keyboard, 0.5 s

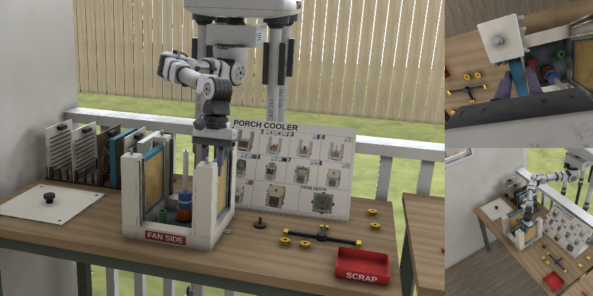R -14 458 1305, -5 99 -17, -96 0 27, 30. Base. Camera 658, 1 29 96, 100 -3 0

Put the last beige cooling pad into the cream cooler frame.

> a31 r72 w35 i1 z3
